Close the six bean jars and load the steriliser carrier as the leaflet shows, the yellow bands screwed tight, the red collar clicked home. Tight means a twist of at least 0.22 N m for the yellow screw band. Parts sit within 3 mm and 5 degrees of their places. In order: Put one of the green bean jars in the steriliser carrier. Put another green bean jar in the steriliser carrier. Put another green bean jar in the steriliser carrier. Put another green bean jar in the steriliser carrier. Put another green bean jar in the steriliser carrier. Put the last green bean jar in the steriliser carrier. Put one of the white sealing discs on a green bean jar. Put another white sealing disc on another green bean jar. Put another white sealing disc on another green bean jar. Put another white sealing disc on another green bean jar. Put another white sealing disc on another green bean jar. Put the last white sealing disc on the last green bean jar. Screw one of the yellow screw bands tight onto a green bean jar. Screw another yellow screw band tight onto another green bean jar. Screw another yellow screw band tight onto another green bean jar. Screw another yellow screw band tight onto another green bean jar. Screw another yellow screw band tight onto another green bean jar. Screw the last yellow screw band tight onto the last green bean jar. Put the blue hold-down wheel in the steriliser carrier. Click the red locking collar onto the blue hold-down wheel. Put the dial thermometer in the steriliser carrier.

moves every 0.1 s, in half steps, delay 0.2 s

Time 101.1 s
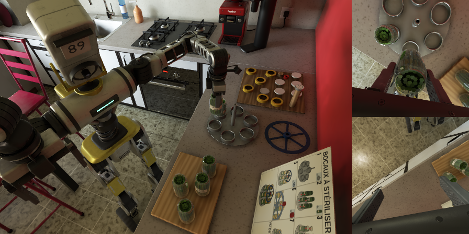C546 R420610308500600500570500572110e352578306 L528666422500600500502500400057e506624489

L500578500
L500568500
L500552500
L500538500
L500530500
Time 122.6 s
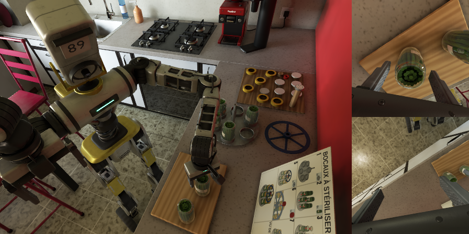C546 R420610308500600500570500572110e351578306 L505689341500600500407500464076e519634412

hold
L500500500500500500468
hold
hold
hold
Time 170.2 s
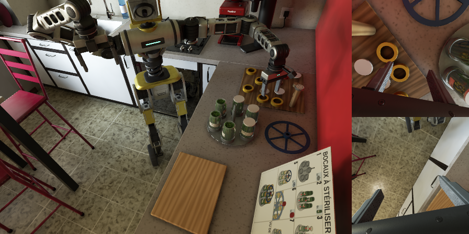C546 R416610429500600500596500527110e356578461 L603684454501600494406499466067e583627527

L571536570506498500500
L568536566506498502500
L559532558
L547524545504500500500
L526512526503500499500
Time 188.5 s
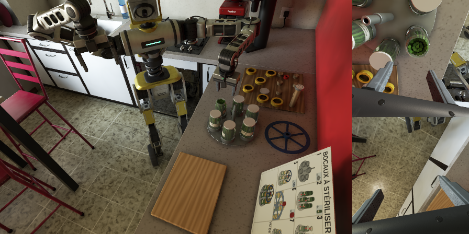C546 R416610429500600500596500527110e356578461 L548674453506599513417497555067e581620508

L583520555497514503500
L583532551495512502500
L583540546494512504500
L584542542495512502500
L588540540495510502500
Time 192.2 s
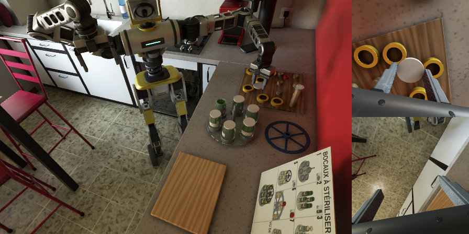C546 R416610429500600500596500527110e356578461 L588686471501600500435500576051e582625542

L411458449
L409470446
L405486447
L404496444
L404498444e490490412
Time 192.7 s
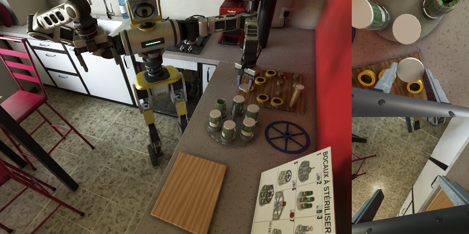C546 R416610429500600500596500527110e356578461 L565676457500600500435500576051e583623524

L404500444e482486406
L406500445
L418500452
L435500463
L463500481
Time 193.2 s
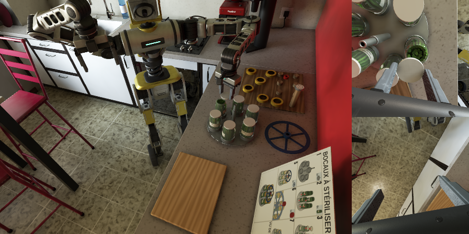C546 R416610428500600500596500527110e356578461 L540676442500600500435500576051e579620500

L488500493
hold
hold
hold
hold
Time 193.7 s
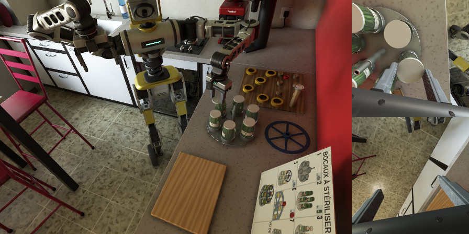C546 R416610429500600500596500527110e356578461 L533676439500600500435500576051e577620496

hold
L502500501
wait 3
L516514513
L529528525
L525528523
L513520512
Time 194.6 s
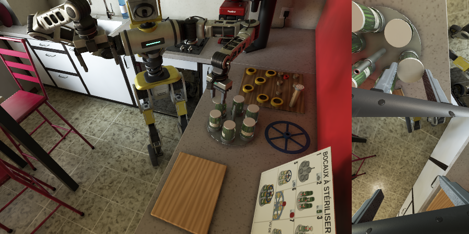C546 R416610428500600500596500527110e356578461 L536679441500600500435500576051e578622500

L506516502
L502516501
hold
L500504500
hold
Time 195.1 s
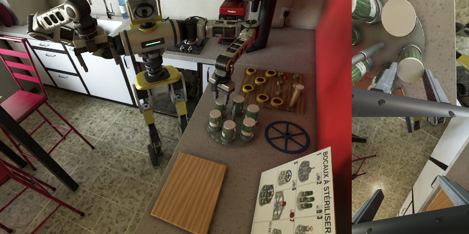C546 R416610429500600500596500527110e356578461 L538682443500600500435500576051e579623502

hold
L500504500500500500516
hold
hold
hold
L503488503500498500507
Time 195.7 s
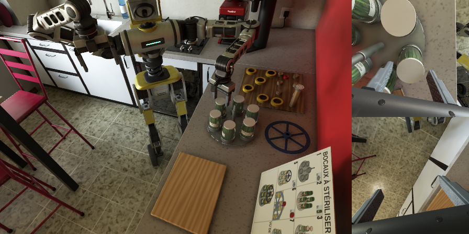C546 R416610428500600500596500527110e356578461 L538683443500600500435500576067e579623502

L510466506500496500500
L529458520500488500500
L553470539500476500500
L574488558500466500500
L582498565500462500500
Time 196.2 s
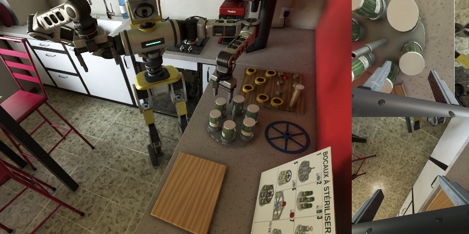C546 R416610428500600500596500527110e356578461 L542677446500600500430500571074e581622509

L582504570500462500500
L579510573500462500500
L575518576502460501500
L572522578503460499500
L567524579501462498500
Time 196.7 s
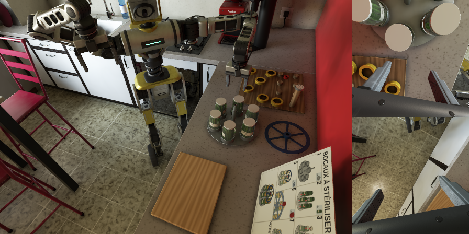C546 R416610429500600500596500527110e356578461 L563677464500600499410500543074e583624536

L564526582500462500500
Re501500498 L561526585500460500500e469510587
L558526586501460498500
L554524586500462500500
L551526592502462501500
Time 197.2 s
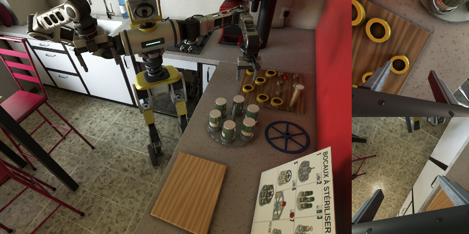C546 R416610429500600500596500527110e356578461 L580684486500600500400500508074e576626560

L549524593500460500500
L544524595501460498500e450506564
L541524596501462498500e451510558
L537526597500462500500
L530524592502466501500
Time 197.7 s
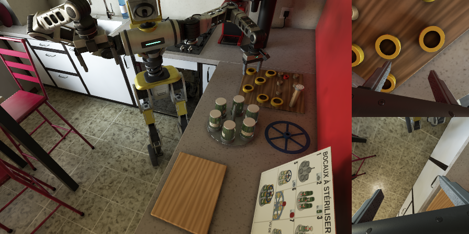C546 R416610429500600500596500527110e356578461 L594691513500600500405500469074e563627578

L525518577500472500500
L516512552501480498500
L507504525
hold
hold
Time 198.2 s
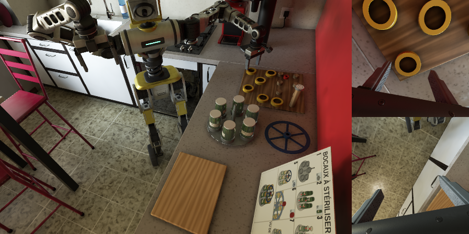C546 R416610429500600500596500527110e356578461 L600695530500600500414500449074e555626585

hold
hold
L498526499e504512495
L501550498
L503552499
L500538500
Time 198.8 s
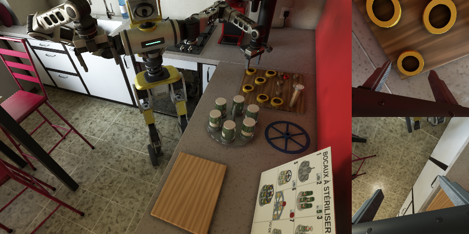C546 R416610429500600500596500527110e356578461 L600701530500600500414500449074e556628584

L498520499
L500506500
hold
L500500500499500502471
hold
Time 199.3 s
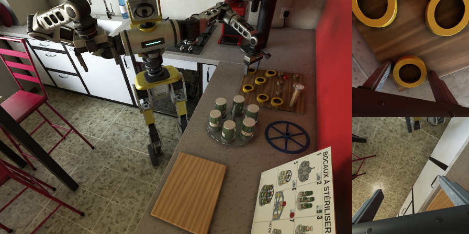C546 R416610429500600500596500527110e356578461 L600706530500600500414500449074e557628583

L500500500500500500500
hold
hold
hold
R519512490499512491485 L497474490500496500500
R538524481501524481500 L493450474500488500500
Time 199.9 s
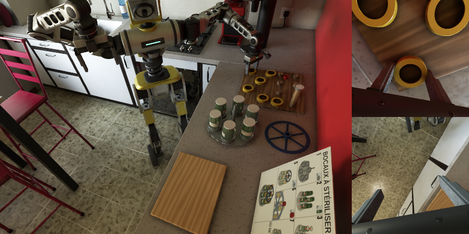C546 R416610429500600500596500527110e356578461 L600706530500600500414500449058e557629583

R552532473504534474500e497522475 L483446441500474500500e519500484
R558536467506538468500e497526475 L472458413500462500500e536506465
R563538467507540466500 L465466400500456500500e548502450
R563536467509540467500 L460468400499454502500e551498443
R562536469511538468500 L455468402499452502500e547498441
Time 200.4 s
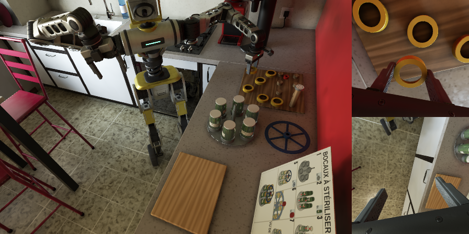C546 R431619421526596500596474493095e356583456 L593693510500600500433500426058e564628577

R563536467513536467500 L453468403500452500500e547502432
R563534467515536467500 L450466404500452500500
R563536467518536466500 L447466407500452500500
R563536467520536467500 L441468410500450500500
R560534468522534466500 L439468411499450502500
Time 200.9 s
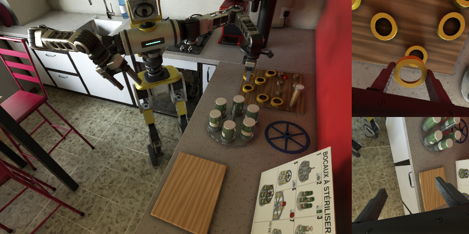C546 R446627413551586500580453461095e357587450 L582685487500600501467501406058e576627559

R560534468524532467500 L436466414497452501500
R561532466526530467500 L432466417498452499500
R561532466528528468500 L427474419500450500500
R561532466531528467500 L423482419499450502500
R560532468531526467500 L419490422499450502500
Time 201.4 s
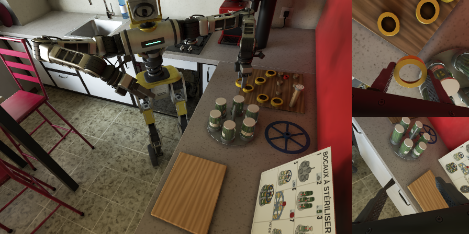C546 R464637404575566501546448428095e361595442 L562676462500600500516500401058e583623534

R558532467531524467500 L419496429500452500500e492480397
R558532467533522466500 L428498439500458500500
R558532467535520467500 L442498451498466499500
R558532467537518467500e533576466 L466500473499480502500
R560530468537514467500e538580470 L489500491
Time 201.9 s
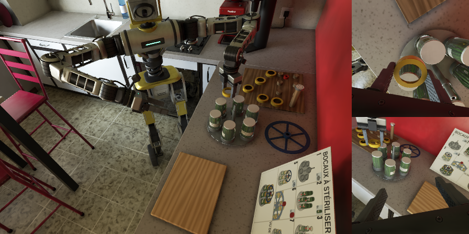C546 R478645396590543500518463409095e367610433 L545675447500600501549500413058e581619509

R560530468538512466500e544588472
R556530469537510467500e543594483
R545528473533508472500e540584490
R536520480526506478500e536564495
R522512489514504486500e522538498
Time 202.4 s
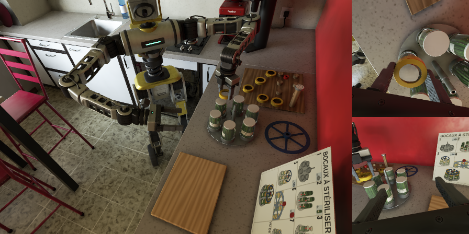C546 R493653388599516500502493400095e379632427 L543675446500600500551500414058e581618507

hold
hold
R500498500500500500500
L500500500
R500500500 L496502499
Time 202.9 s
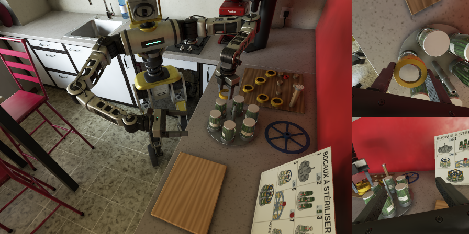C546 R496654387599510500500500400095e382637426 L543675446500600500551500414058e581619507

L484512491
L472524484
L474530485
L483528489498500499500
L493526495
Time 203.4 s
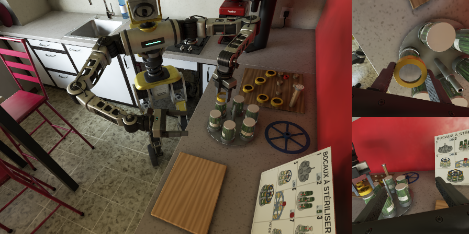C546 R496654387599510500500500400095e382637426 L539679443500600501551501414058e579620503

L498524499
L500516500
hold
hold
L501510503502544501500
L501512503502590501500
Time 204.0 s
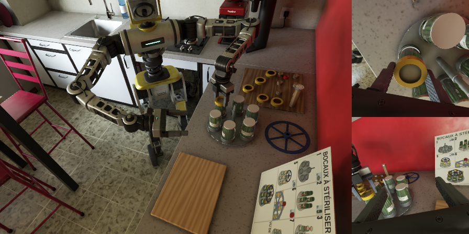C546 R495654387599510500500500400095e382637426 L538683443500600499551499414058e579621502

L501512503500610500500e498498499
L501512503500612500500
L500512500503612499500
L500512500501612498500
L501512503500612500500
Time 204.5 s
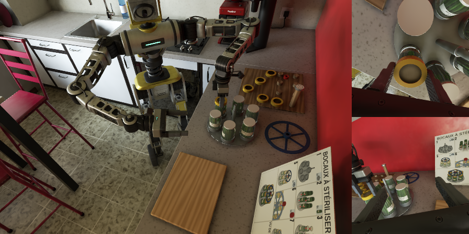C546 R495654387599510500500500400095e382637426 L538683443500600499473499404058e579621502

L501512503500612500500e501502503
L501512503500612500500e500500500
L501512503501612498500e499502497
L501512503501612498500e500500500
L501512503502614501500
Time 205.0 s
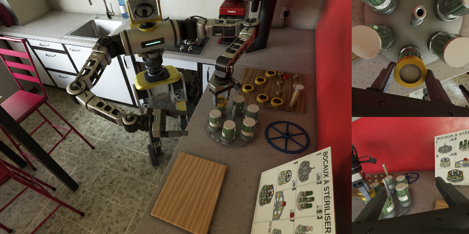C546 R495654387599510500500500400095e382637426 L538683442500600499402500482058e579621502

L501512503503614499500
L501512503501612498500
L501512503500612500500
L501512503500612500500e501500503
L501512503501612498500e499500497
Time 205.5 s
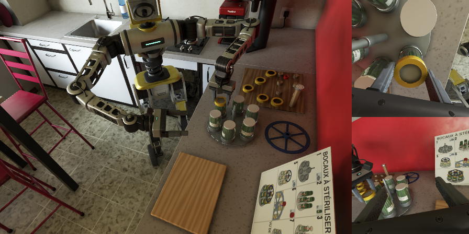C546 R495654387599510500500500400095e382637426 L538684443500600500426500567058e579622502

L501512503501612498500
L501512503500612500500
L501512503500612500500e501502503
L501512503500612500500e501498503
L501512503500612500500
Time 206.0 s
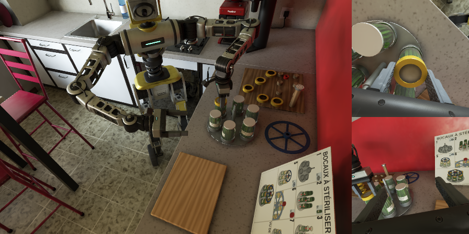C546 R495654387599510500500500400095e382637426 L538684443500600500518500598058e579622501

L501512503500612500500
L501512503500614500500
L501512503500614500500e501502503
L501512503500612500500e501498503
L501512503500612500500e501500503
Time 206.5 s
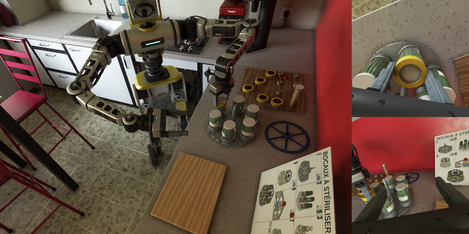C546 R495654387599510500500500400095e382637426 L538684442500600500593500536058e579622501

L501512503500604500500e501502503
L501512503502568501500
hold
hold
hold
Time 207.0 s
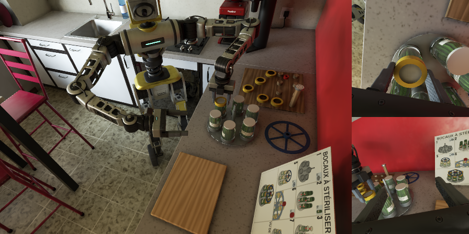C546 R495654387599510500500500400095e382637426 L538684442500600500591499458058e579621501

L501484503
L501456503500494500500
L500422500499458502500
L499406502500420500500
L500398500500400500500e496462500
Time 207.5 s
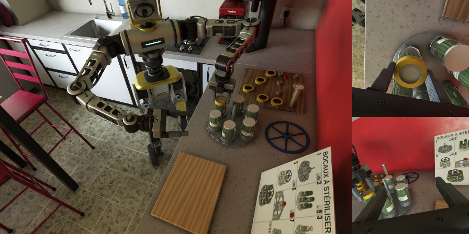C546 R496654387599510500500500400095e382637426 L538679443500600500593500463058e579619502

R501502503 L501402498500396500500e494456500
R510506517499494502500 L500418500500396500500e494464500
R522512537500486506500 L498438499500398500500e493470497
R531516551500480506500 L500466500500398500500e494480498
R534518561500478506500 L500486500500396500500e496488499
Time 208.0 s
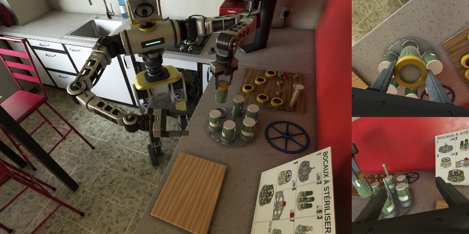C546 R497655389599511503503500400095e383636426 L538655443500600500586500551058e578610502

R535520564498476506500 L500498500500396500500e499494502
R535518564499476504500 L500500500500396500500
R535516564501476503500 L500500500500396500500
R535518564502476501500 L500498500500396500500e497490501
R534518561500476500500 L500498500500396500500
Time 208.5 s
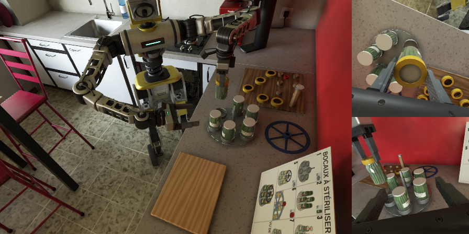C546 R506660405596516523523500403095e391636424 L538652443500600500509500600058e577608502

R533518563501476498500 L500498500502396501500
R533516563501476496500 L500498500502396501500e499492502
R535516564502476494500 L500498500500396500500
R539514563502478494500 L500496500500396500500
R546512564504482495500 L499498502500396500500e499490504
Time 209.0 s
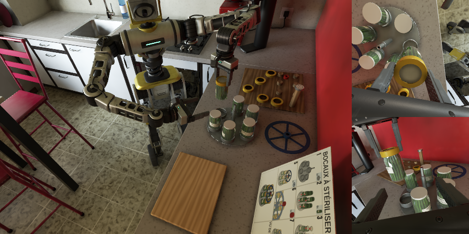C546 R516665423588514546546500411095e402641425 L538652443500600500418500557058e577606503

R555506557501488496500 L500498500500396500500
R560504550501494498500 L500498500500398500500
R564500545e556500510 L500498500500398500500e497490501
R563500542e556498512 L500498500500396500500
R560500539e555500513 L497498501500396500500
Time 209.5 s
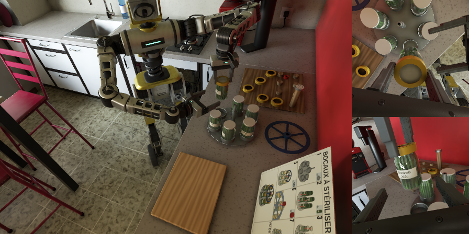C546 R529666437583511555555500416095e417645427 L538652443500600500403500476058e577604503

R549502533 L497498501500402500500
R529500518 L500498500500438500500
hold
R500500500
L500498500500500500500
